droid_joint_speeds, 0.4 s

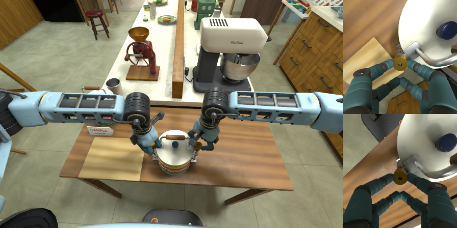R joints 85 37 -102 115 -100 79 -154, 393 -95 166, 0 0 -100, 61 80 0, 20, tips 19 -17 130, 19 19 131, -19 6 126, -19 -7 127. L joints 80 43 -97 123 -104 82 -46, 362 109 166, 0 0 -100, -61 -79 0, 19, tips 19 18 130, 19 -17 131, -19 -6 126, -19 5 126. Torso joints 810. Base. Head 4 53. Camera 129 5 682, 60 4 -80, 6 -100 0

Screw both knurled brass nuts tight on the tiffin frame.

[-0.11, 0.10, 0.08, 0.14, -0.09, 0.06, 2.03, 0.96, 0.000, 0.005, -0.001, 0.000, -0.004, -0.002, 0.000, -0.001, 0.003, 0.000, 0.000, 0.003, 0.10, 0.00, -0.09, -0.10, 0.06, -0.07, -2.09, 0.96, 0.000, 0.005, 0.007, 0.000, -0.009, 0.010, 0.000, -0.015, 0.013, 0.000, 0.012, 0.013, 0.003, 0.000, 0.000, 0.000, 0.00, 0.00]
